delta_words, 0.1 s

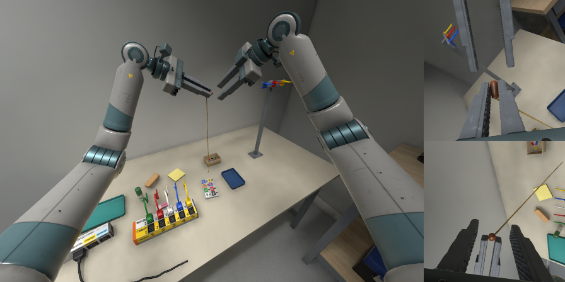R 36 140 573, -57 69 44, 1 54 -84, 50. L -18 146 577, 82 48 32, 1 54 -84, 13. Base. Head 0 33. Camera 645, 0 55 84, 100 0 0

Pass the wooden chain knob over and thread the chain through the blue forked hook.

L close 3 B500500500
